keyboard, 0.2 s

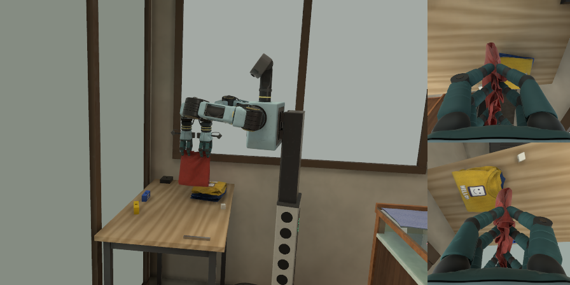R -31 370 1842, 2 100 8, -27 8 -96, 0, tips 18 2 129, 19 19 130, -19 18 129, -19 1 129. L -143 370 1867, 2 100 8, 16 -8 98, 0, tips 18 1 131, 19 -14 131, -19 -13 131, -19 4 132. Base. Camera 1450, 1 16 99, 100 -4 0

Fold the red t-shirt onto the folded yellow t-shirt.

R> d13 w15 i3 l1 x1 L> d13 f1 w16 i3 l1
